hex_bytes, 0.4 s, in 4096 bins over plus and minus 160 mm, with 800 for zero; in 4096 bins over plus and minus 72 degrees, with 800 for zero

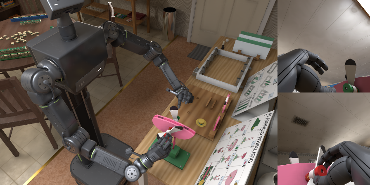R 85 761 501, 56 -1 83, 53 -76 -36, 21, tips 13 23 105, 20 56 105, 5 55 106, -8 34 55, -17 33 50. L 181 760 687, -33 0 -94, -43 89 15, 36, tips 13 -15 105, 20 -64 106, 5 -64 106, -8 -34 55, -18 -33 50. Base. Camera 981, -3 70 71, 100 4 0

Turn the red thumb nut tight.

7FA80780A80B803CA5F057FE80B7F97F57FB8028037FC7FD8008008008008008008008008008008008008CA800800800800800800800800800800800800800800800800800800
